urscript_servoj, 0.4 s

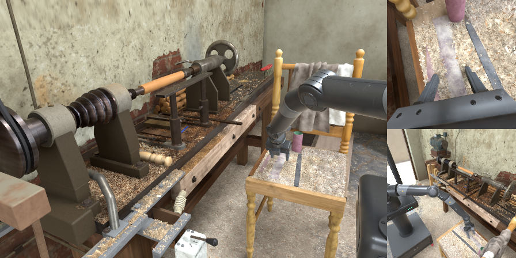R joints -57 88 -25 52 -1 25 63, 664 517 535, 50 -1 -87, -4 -100 -1, 64. Camera -588 290 1206, 80 46 -38, 47 -88 -6
servoj([-0.9988, 1.5339, -0.4450, 0.9018, -0.0134, 0.4412, 1.0922])
rq_move(106)

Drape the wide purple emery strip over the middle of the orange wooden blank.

servoj([-0.9946, 1.5463, -0.4458, 0.8871, -0.0130, 0.4401, 1.0941])
